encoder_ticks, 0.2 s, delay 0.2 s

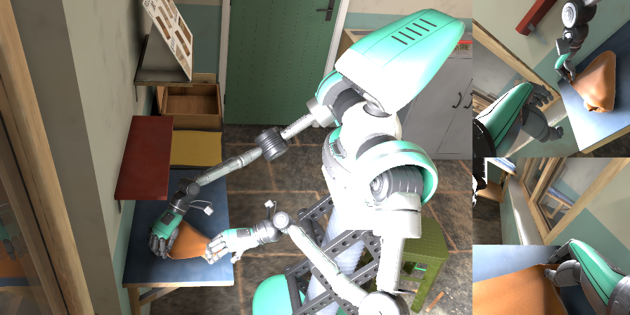R joints 47 -1 -46 48 53 -41 -28, 590 91 31, 9 17 -98, 63 75 19, 0, tips 16 41 124, 21 55 126, 4 53 125, -13 54 122, -28 57 110. L joints 8 50 -45 131 -15 -69 64, 415 161 103, 35 8 -94, -94 2 -35, 59, tips 15 -10 124, 21 -84 125, 4 -84 125, -13 -84 122, -27 -87 110. Torso joints 365. Base. Camera 488 904 1063, -9 -78 -62, -100 6 7
2580,2038,1528,2597,2650,1584,1733,0,16,41,124,21,55,126,4,53,125,-13,54,122,-28,57,110,2134,2616,1538,3544,1882,1260,2782,59,15,-10,124,21,-84,125,4,-84,125,-13,-84,122,-27,-87,110,365,0,0,2048

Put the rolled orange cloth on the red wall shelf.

2582,2034,1529,2584,2654,1590,1724,14,15,33,124,21,61,126,4,60,125,-13,61,122,-27,63,109,2134,2616,1538,3544,1882,1260,2782,60,15,-10,124,21,-84,125,4,-84,125,-13,-84,122,-27,-87,110,365,0,0,2048
